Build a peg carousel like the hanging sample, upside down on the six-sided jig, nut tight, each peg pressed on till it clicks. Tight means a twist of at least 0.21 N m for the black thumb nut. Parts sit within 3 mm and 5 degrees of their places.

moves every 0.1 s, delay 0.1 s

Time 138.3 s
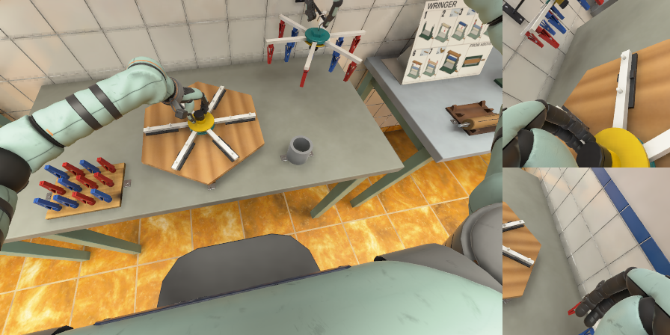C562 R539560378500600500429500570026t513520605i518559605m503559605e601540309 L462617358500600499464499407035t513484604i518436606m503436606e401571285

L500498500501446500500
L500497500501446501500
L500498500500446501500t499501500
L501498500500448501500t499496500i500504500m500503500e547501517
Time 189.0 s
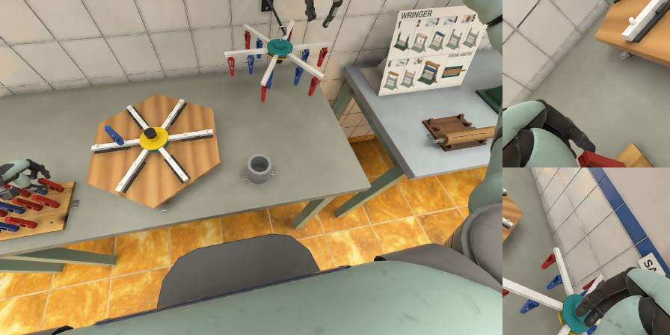C562 R539560378500600500429500570026t513520605i518559605m503559605e601540310 L359630308500600500519500402009t513476604i513445605m505463562e378590213

Lt500497500i500504500
Li500504500
Lt500497500i500505500
Lt499497500i500505500
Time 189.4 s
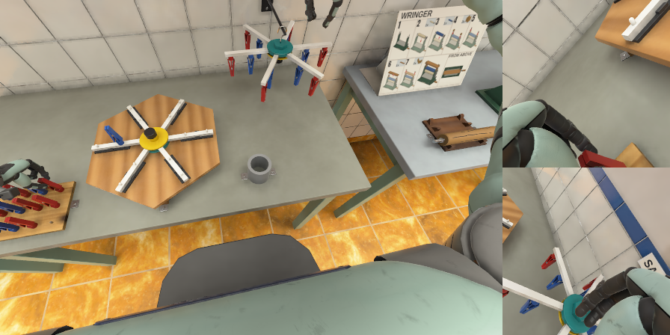C562 R539560378500600500429500570026t513520605i518559605m503559605e601540310 L359630308500600500519500402004t513473604i513449605m505463562e378590213

Lt500499500i500502499
Lt500494498i501507497m500500499
Lt501488496i502512495m500500497
Lt501486495i502512495
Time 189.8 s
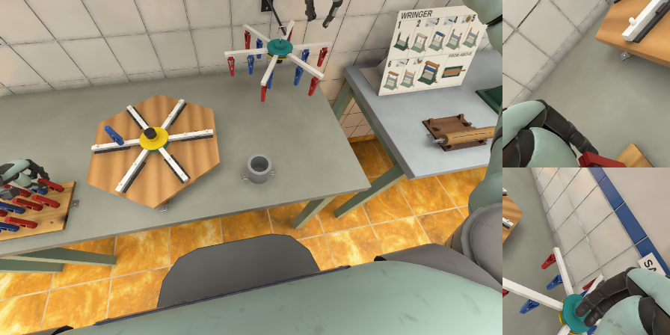C562 R539560378500600500429500570026t513520605i518559605m503559605e601540310 L359630308500600500519500402002t513472604i513452605m505463562e378590213

Li502513495m500500497
Lm500500497
Lt502487496
Lm500500497
hold
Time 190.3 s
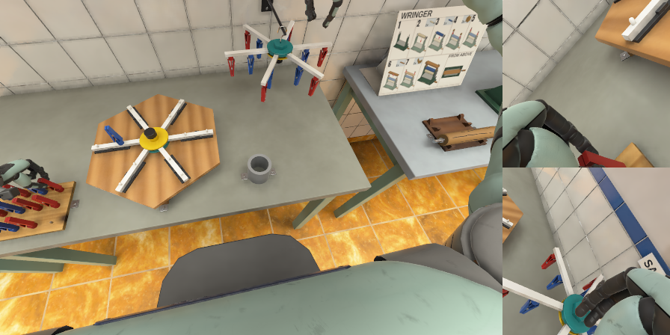C562 R539560378500600500429500570026t513520605i518559605m503559605e601540310 L359630308500600500519500402001t513471604i513452605m505463557e378590213

L501496500
L502489501m500500498
L505481503
L514475510e496494511
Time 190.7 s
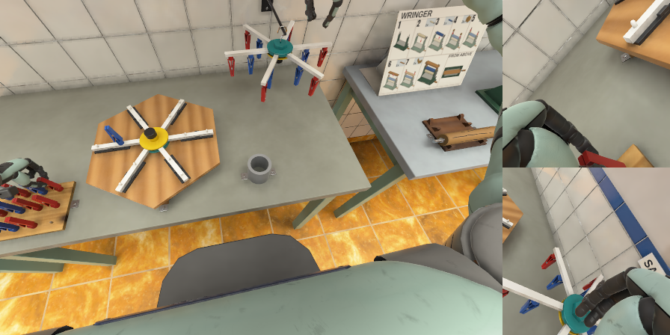C562 R539560378500600500429500570026t513520605i518559605m503559605e601540310 L359627309500600500519500402001t513471604i513452605m505463555e376588214

L524472519m500499498e496496519
L530472524501499500500
L533474526
L534476528501500500500
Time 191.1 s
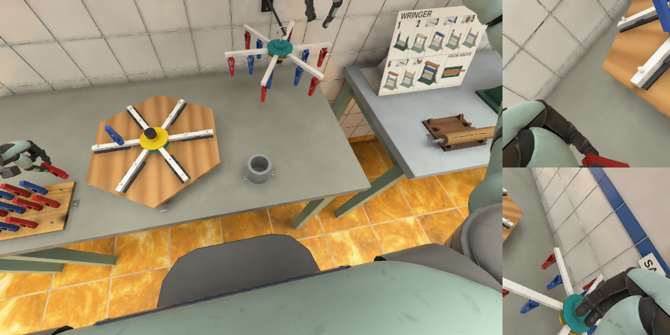C562 R539560378500600500429500570026t513520605i518559605m503559605e601540310 L370616318500600501520501402002t513471604i513452605m505462553e375586224

L535478528
L532481525501500500500
L529484522
L522490517
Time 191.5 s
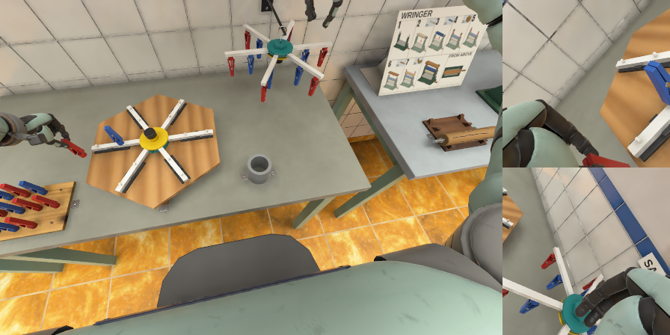C562 R539560378500600500429500570026t513520605i518559605m503559605e601540309 L384608330499600502520502402002t513471604i513452605m505462553e375585238

L514496511501500500500e507506515
L507499504
L502499500501500499500
hold
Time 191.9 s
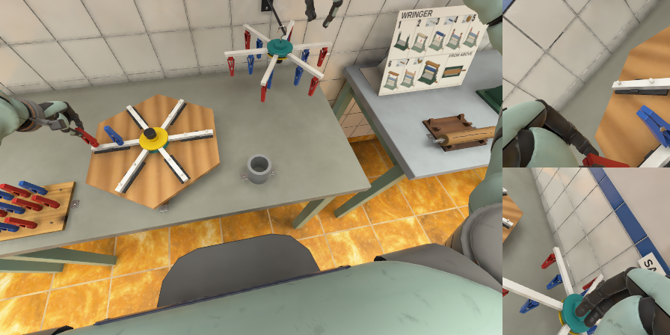C562 R539560378500600500429500570026t513520605i518559605m503559605e601540309 L390606334499600502520503402002t513471604i513452605m505462553e377586241

hold
hold
L501496499500499502500
L501495499500497503500
